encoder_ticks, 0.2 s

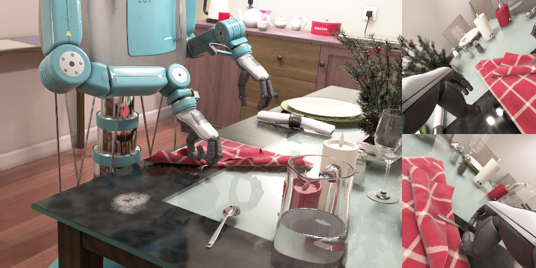R joints 26 23 -73 102 -10 -81 83, 369 -77 15, 0 0 -100, 99 -14 0, 10, tips 18 29 106, 18 65 108, 6 43 75. L joints -13 14 -14 134 -4 -79 20, 341 197 118, 0 0 -100, -100 -1 0, 38, tips 15 -21 124, 21 -73 125, 4 -73 125. Torso joints 368. Base. Camera 1064 -1104 490, -54 79 -30, 81 58 6
2340,2312,1216,3212,1932,1132,2993,10,18,29,106,18,65,108,6,43,75,1902,2202,1886,3576,2000,1149,2280,38,15,-21,124,21,-73,125,4,-73,125,368,0,0,2048

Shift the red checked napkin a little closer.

2332,2305,1213,3182,1922,1156,3001,10,18,30,106,18,65,108,6,43,75,1902,2202,1886,3576,2000,1149,2280,37,16,-21,124,21,-73,126,4,-73,125,368,0,0,2048
